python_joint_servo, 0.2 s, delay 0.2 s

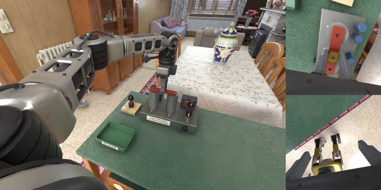R joints 154 32 -120 90 -39 101 -131, 370 -161 1257, 0 0 -100, 0 -100 0, 110. L joints 95 48 -98 62 -85 88 -54, 549 378 967, 0 0 -100, 92 38 0, 25. Torso joints 411. Base. Head 45 35. Camera 102 63 1301, 57 58 -57, 71 -70 0
right.servo_j([2.680, 0.552, -2.087, 1.566, -0.683, 1.764, -2.291])
right.gripper.move(0.110)
left.servo_j([1.664, 0.830, -1.706, 1.081, -1.485, 1.542, -0.934])
left.gripper.move(0.025)
torso.move(0.411)
base.move(0.000, 0.000, 0.000)
head.move(0.793, 0.612)

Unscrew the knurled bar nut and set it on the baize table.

right.servo_j([2.680, 0.553, -2.087, 1.566, -0.684, 1.764, -2.291])
left.servo_j([1.666, 0.827, -1.700, 1.078, -1.487, 1.549, -0.007])
left.gripper.move(0.014)
